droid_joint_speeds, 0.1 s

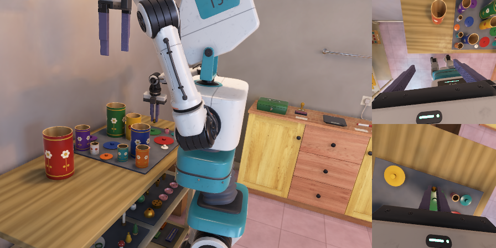R joints 107 72 -125 70 -87 73 -94, 453 -613 72, 1 -14 -99, -100 -2 -1, 17. L joints 160 9 -123 59 -24 115 -136, 360 97 554, 0 0 -100, 0 -100 0, 128. Torso joints 387. Base. Camera -73 972 676, 19 -92 -35, -97 -24 9

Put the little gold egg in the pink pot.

[0.36, 0.73, 0.10, 0.97, -0.50, 0.46, 0.74, 0.90, 0.00, 0.00, 0.00, 0.00, 0.00, 0.00, 0.00, 0.00, 0.000, 0.000, 0.000, 0.00]
